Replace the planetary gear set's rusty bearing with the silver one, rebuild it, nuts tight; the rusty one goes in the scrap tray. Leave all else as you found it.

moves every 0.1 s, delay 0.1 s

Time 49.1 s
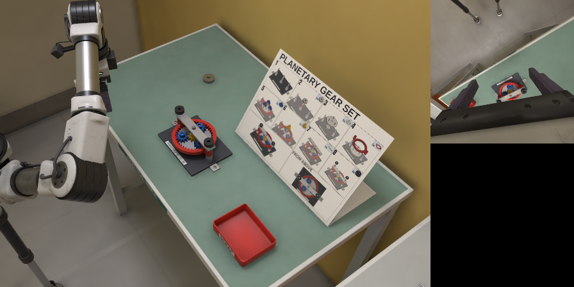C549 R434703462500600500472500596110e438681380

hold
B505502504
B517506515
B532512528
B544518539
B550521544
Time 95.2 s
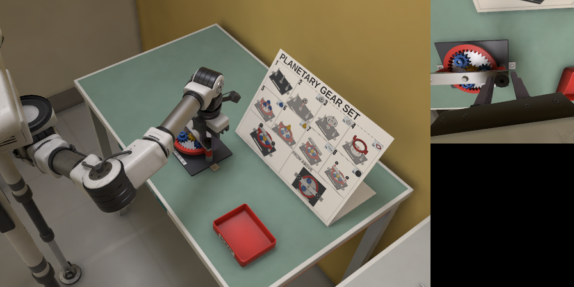C549 R501750460500600500564500423038e450696386

R500500500500556500500e502504500
R500500500500556500500e501502500
R500501500501556500500e500500500
R500500500500556500500e500500500
R500500500500556501500
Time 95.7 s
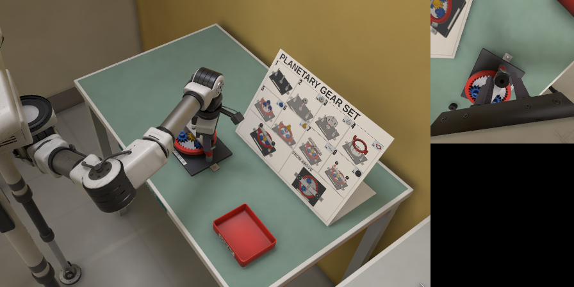C549 R501750460500600500470500405038e449696386

R500500500500556501500e500500500
R500499500500556500500e500501499
R500500501500556500500
R500500500500554500462e498493502
R500500500500540500500
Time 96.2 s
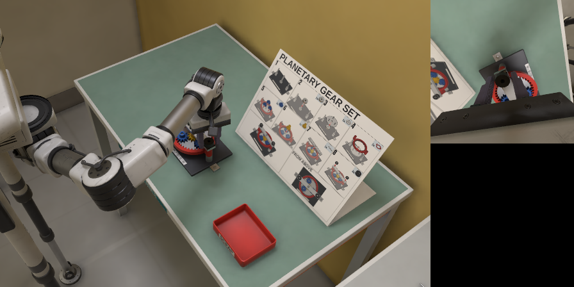C549 R501750460500600500404500473038e449695386

R500500500500524500500
R500500500500510500500
hold
hold
R500500500500500500500
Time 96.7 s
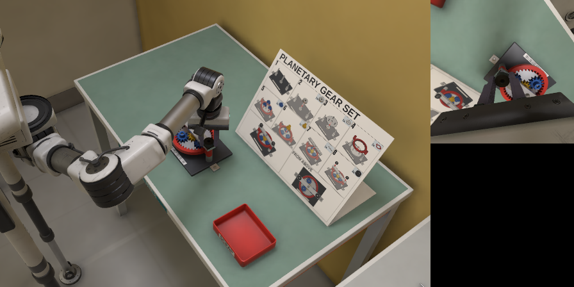C549 R501750460500600500400500504029e449693387

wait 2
R500500500500478500500e504511498
R500500500500456500500
R500500500500444500500
R500500500500443500500
R500500500500443500500
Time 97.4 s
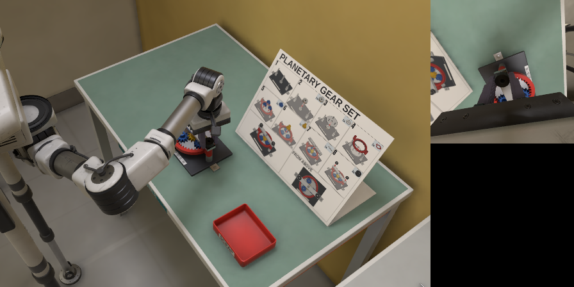C549 R501750460500600500415500447029e450698386

R500500499500444500500
R500500499500444500500
R500500499500443500500
R500500500500443500500e502507499
R500500500500444500500e500500500
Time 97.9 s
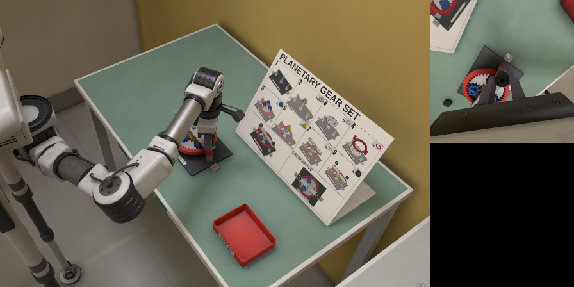C549 R500750460500600500510500400029e453706386

R500500499500444500500
R500500499500443500500e499500499
R500500499500443500500e498496499
R500500499500444500500
R501500499500444500500e501506499
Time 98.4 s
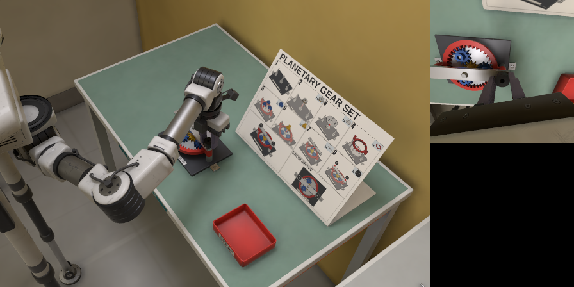C549 R500750460500600500584500446029e453706386

R500500499500443500500e499497500
R501500499500443500500
R501500499500444500500e500502499
R501500499500444500500e498497499
R501500499500443500500
